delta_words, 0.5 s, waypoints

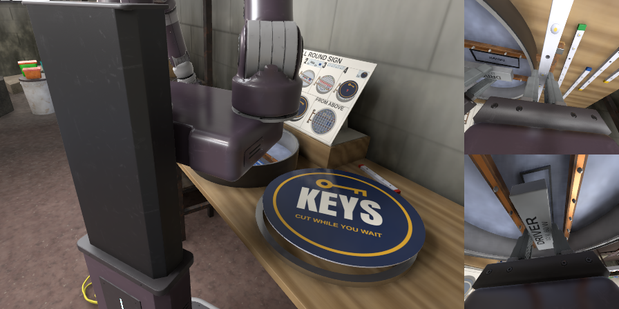R 31 457 1038, -21 91 35, -86 0 -51, 39. L -124 394 1124, 27 95 16, -52 0 86, 17. Base. Camera 530, 1 46 89, 100 -2 0

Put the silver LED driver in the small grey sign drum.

R left 7 down 9 away 2 tipaway 1 close 38 L right 0 close 17 B500500500
